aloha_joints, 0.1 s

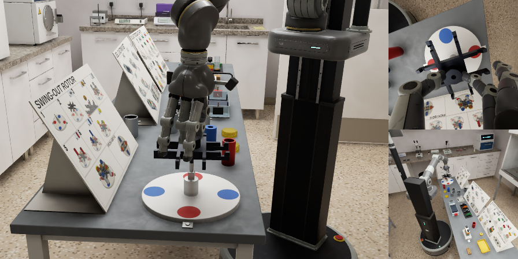R joints -3 64 4 54 -25 74 -28, 788 58 162, 0 0 -100, 97 24 0, 30, tips 0 -27 175, 30 95 176, 0 26 177, -30 94 176. Torso joints 914. Base. Camera 1546 628 519, -75 -56 -34, -60 80 2
[-0.046, 1.112, 0.073, 0.942, -0.432, 1.287, -0.489, 0.20, 0.000, -0.027, 0.175, 0.030, 0.095, 0.176, 0.000, 0.026, 0.177, -0.030, 0.094, 0.176, 0.914, 0.000, 0.000, 0.000]

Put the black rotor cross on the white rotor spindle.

[-0.044, 1.118, 0.073, 0.943, -0.430, 1.277, -0.486, 0.10, 0.000, 0.002, 0.162, 0.030, 0.095, 0.176, 0.000, -0.018, 0.154, -0.030, 0.094, 0.176, 0.914, 0.000, 0.000, 0.000]
